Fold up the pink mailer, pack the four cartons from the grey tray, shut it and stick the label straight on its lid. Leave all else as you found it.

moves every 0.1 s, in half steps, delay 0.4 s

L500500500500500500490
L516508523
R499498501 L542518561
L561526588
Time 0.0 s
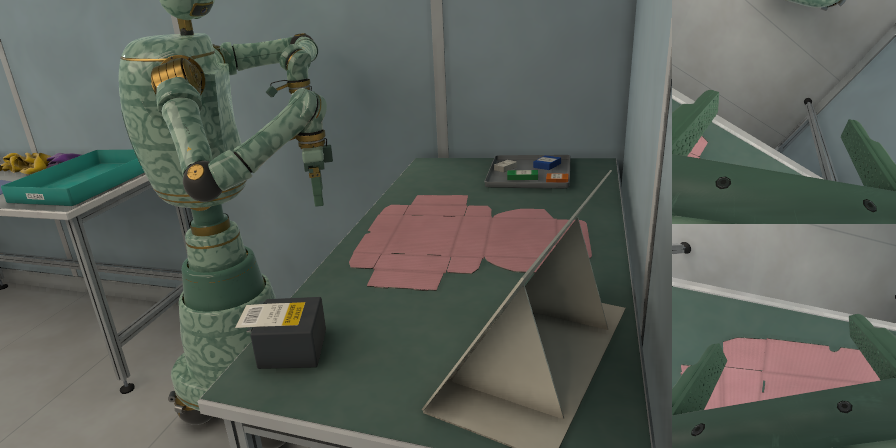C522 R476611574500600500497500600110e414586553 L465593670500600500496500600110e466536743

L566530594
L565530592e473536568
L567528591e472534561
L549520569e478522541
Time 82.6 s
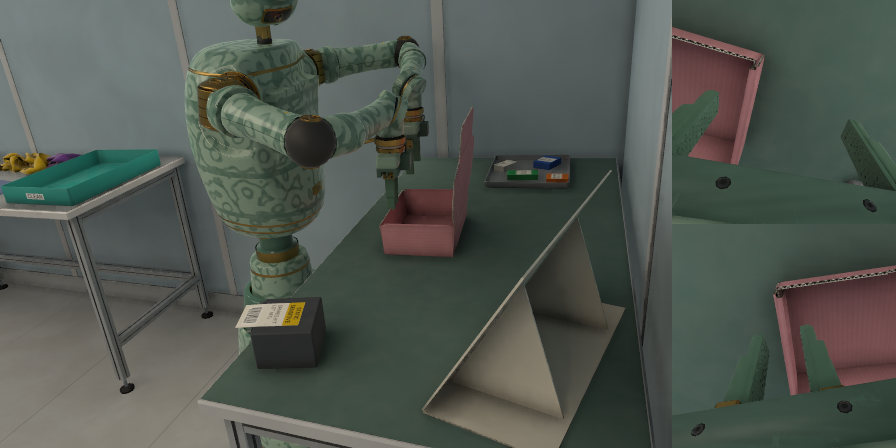C522 R520612557498600500522500598030e481556498 L541613626500600499526501596110e546544698

L533482616501484501500
R499500499500500500500 L527482616501482501500
R499500499 L512480617501482501500
L492482619503482503500
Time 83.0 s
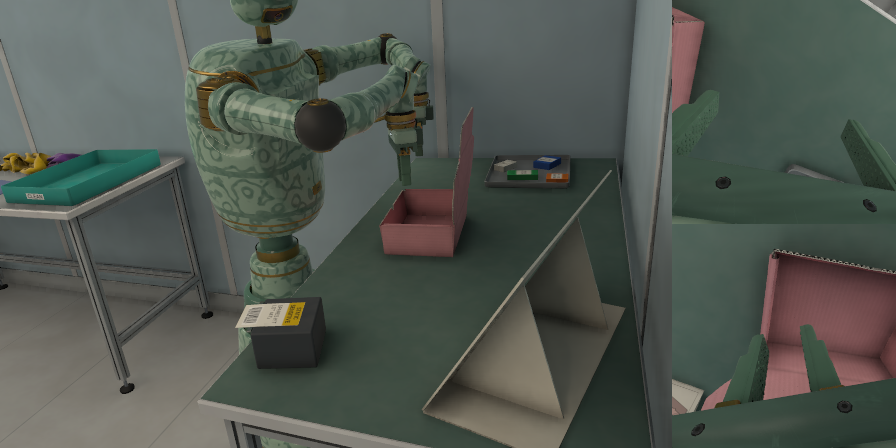C522 R529601560500600500492500600030e486551502 L549608650501600499514501599110e533543721

L473482616503482503500
L466482615501484501500
L464482614501484501500
L462482616501482501500
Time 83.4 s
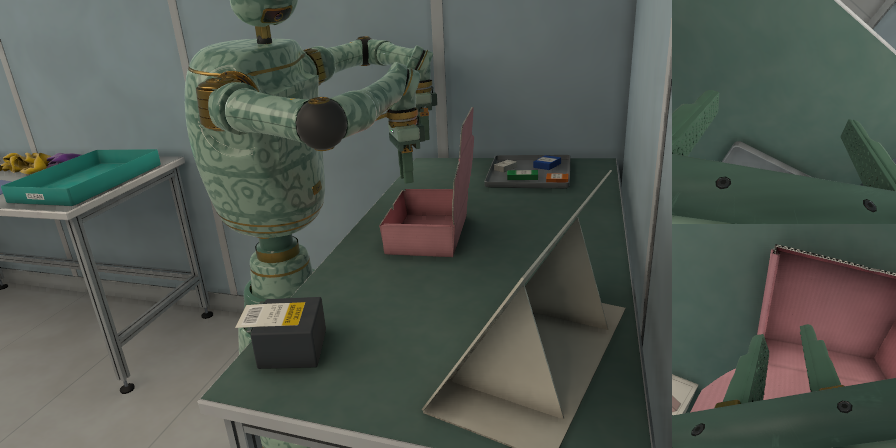C522 R529601560500600500490500599030e486551502 L555604675501600499501501600110e515544737

L462482616501482501500e406520518
L462482616503484503500e413522509
L462482616501484501500e422518503
L462482616501482501500e431512498
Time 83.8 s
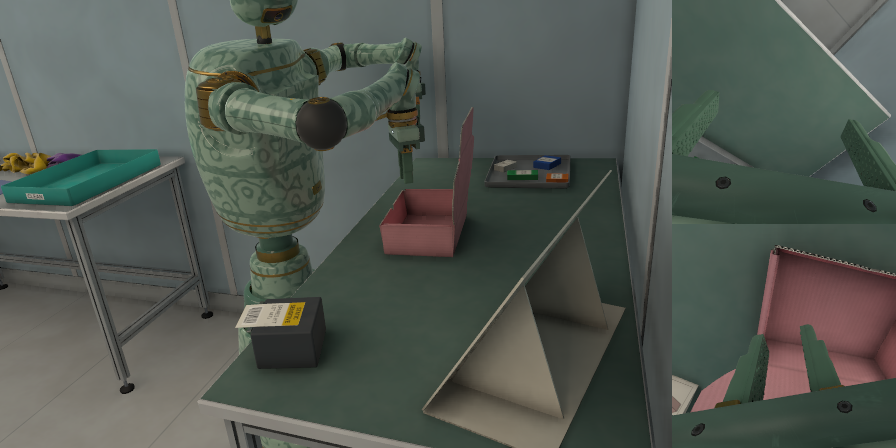C522 R529601560500600500490500599030e486551502 L549600699501600499489501599110e493547747

L469486591500486503500
L484494545
hold
hold
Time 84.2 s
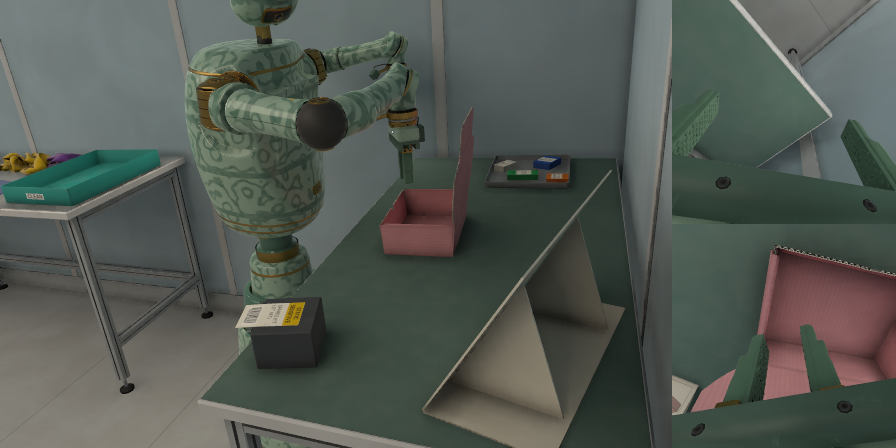C522 R529601560500600500490500599030e486551502 L542596724501600499476501597110e474552749

L499500501
hold
hold
L500498500
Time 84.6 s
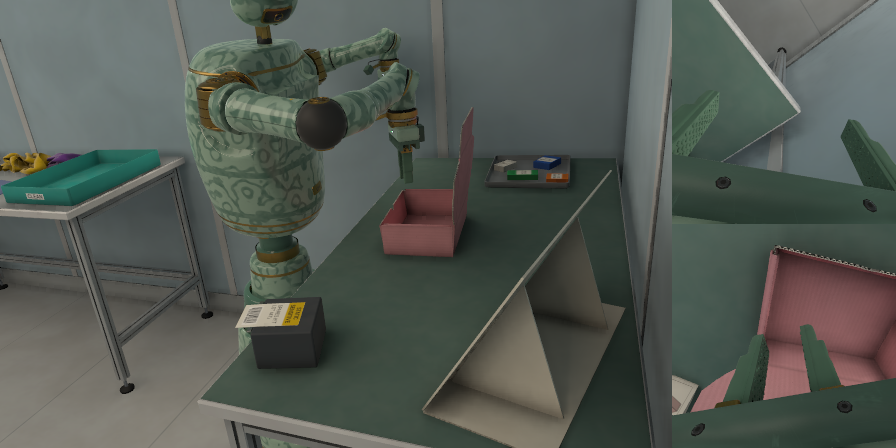C522 R529601560500600500490500599030e487551502 L538594735500600499470501595110e468552749

hold
hold
hold
B500501497
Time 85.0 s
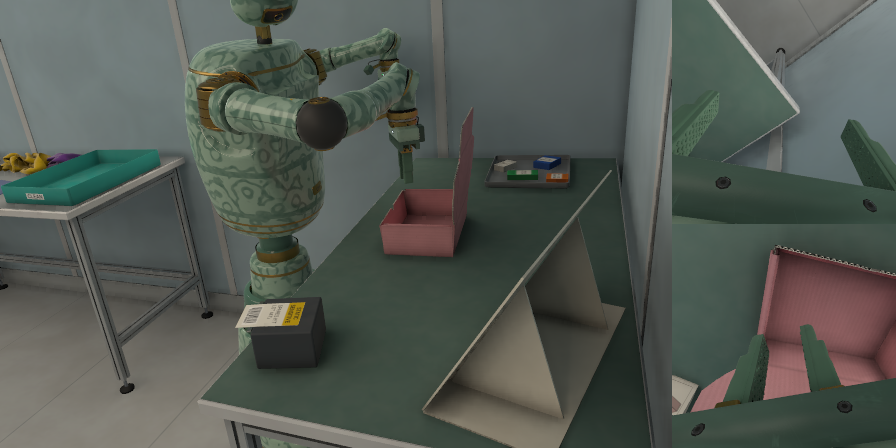C522 R529601560500600500490500599030e487551502 L538594736500600499470501595110e468552749

B500504489
B500508477
B501512464
L501500501 B501516453
B501520443
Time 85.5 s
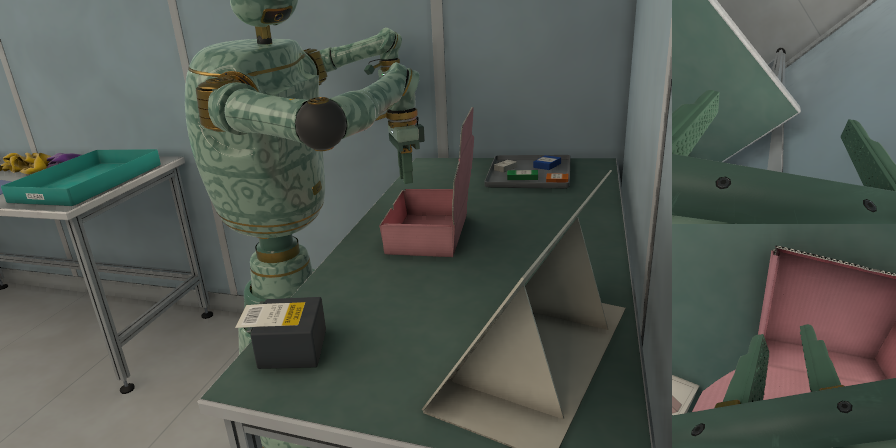C522 R529601559500600500490500600030e486551502 L539594735500600499471501596110e468552749

B501522435
L499500501 B502524429
B502526424
B502527422
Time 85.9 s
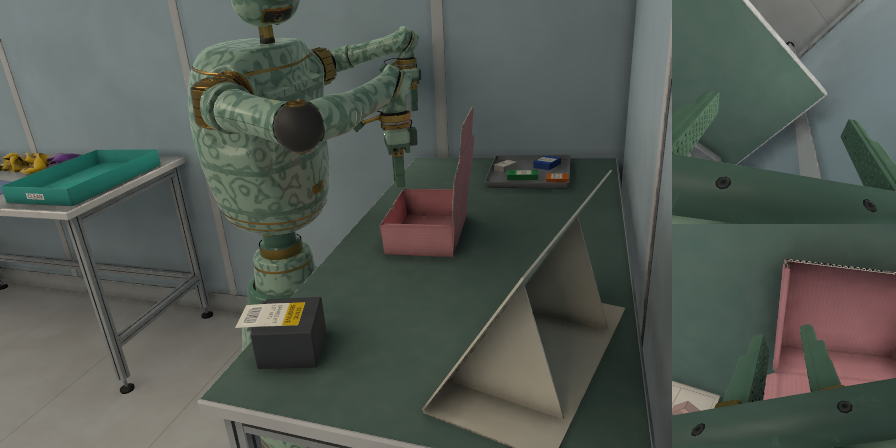C522 R523601554500600500502500600030e476551502 L554594728500600499482501598110e483552750

B502527422
B502526425
B502524429
B502522436
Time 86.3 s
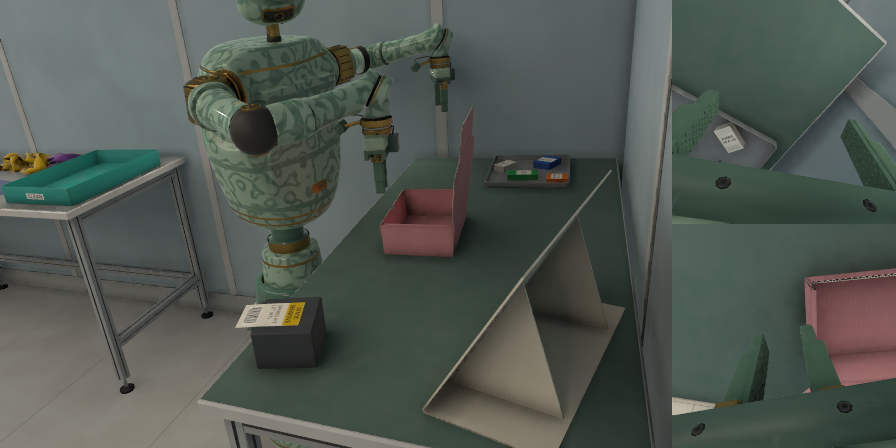C522 R512601547500600500524500597030e455551506 L579594710500600499504501600110e514552747

B501520444
B500516454
B500512465
B501508478
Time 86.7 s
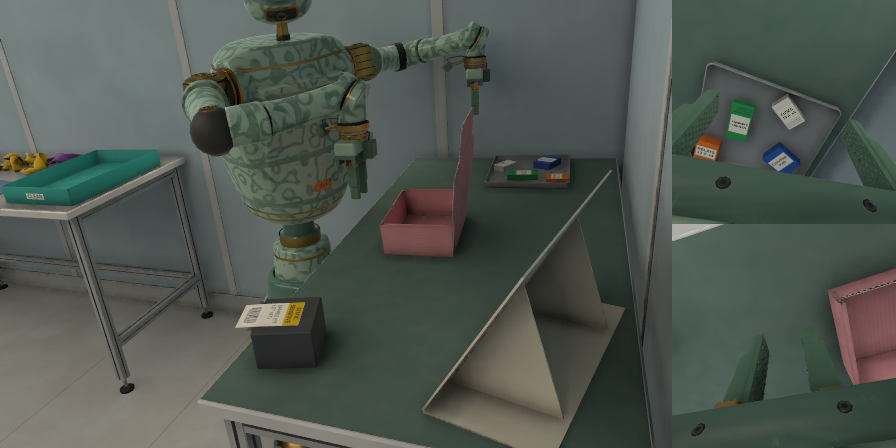C522 R499601542500600500544500590030e435551515 L601594686499600500526501597110e545552737

B500503490
hold
hold
hold
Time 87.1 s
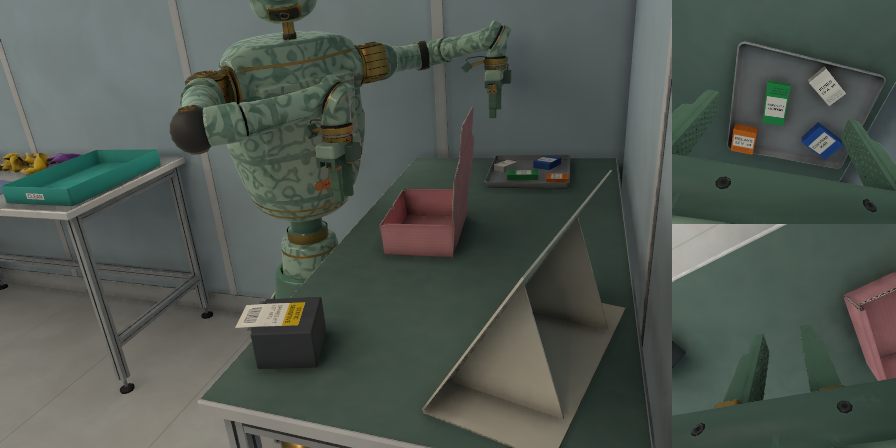C522 R492601541500600500555500583030e423551523 L610594671499600500538501593110e564552727

hold
hold
hold
L534532478500500500461
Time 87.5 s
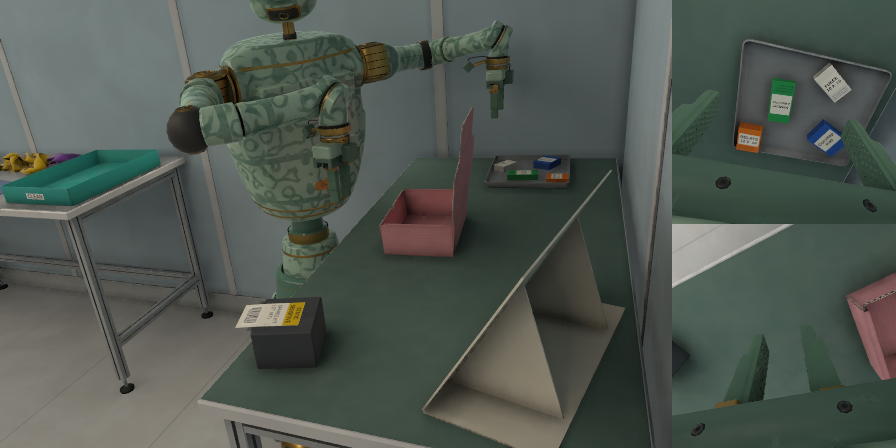C522 R491601541500600500556500583030e421551524 L611594670499600500538501592110e566552725

L570566452500498500500
L586580440
L586580440500498497500
L585578442
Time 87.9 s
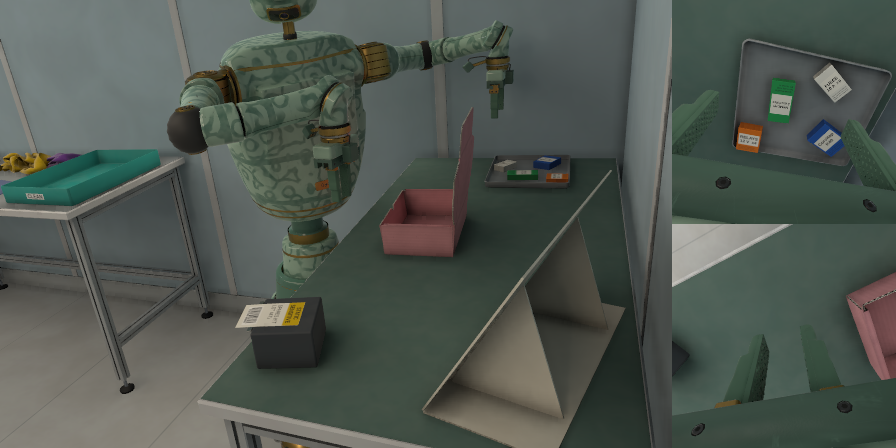C522 R491601541500600500556500583030e421551524 L611594670499600499538501592105e566552725

L586576443
L589572443
L585566444
L554540464
